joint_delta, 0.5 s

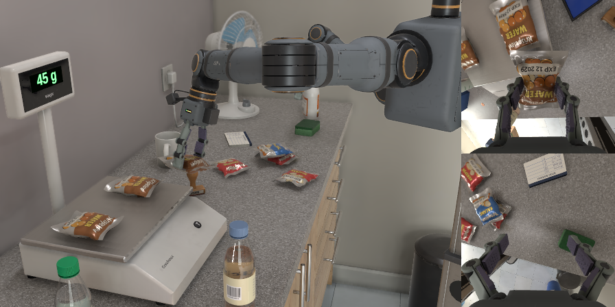R joints 46 11 74 29 -109 150, 636 -227 166, 17 31 -94, 59 -79 -15, 106. L joints -7 99 113 78 -82 -146, 429 476 194, 7 28 -96, 15 -95 -26, 57. Torso joints 881. Camera -450 1241 659, 65 -67 -36, -72 -69 -2

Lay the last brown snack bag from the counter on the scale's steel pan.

R499500500500501499500 L435537215638618355499 T501
